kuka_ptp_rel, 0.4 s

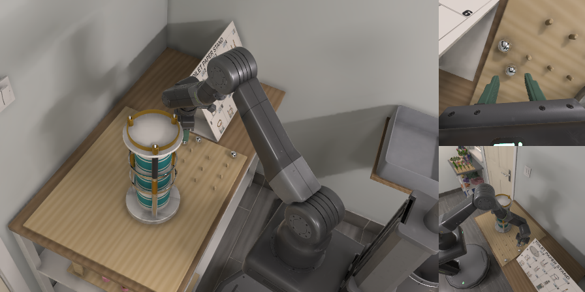R joints 16 65 68 0 47 -56, 623 -225 816, 1 0 -100, -64 77 0, 46. Torso joints 515. Base. Camera 39 702 2066, 27 -58 -76, -83 -54 11

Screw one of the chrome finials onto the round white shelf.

PTP_REL {A1 0.02, A2 4.42, A3 -1.39, A4 0.02, A5 -3.04, A6 -0.04}
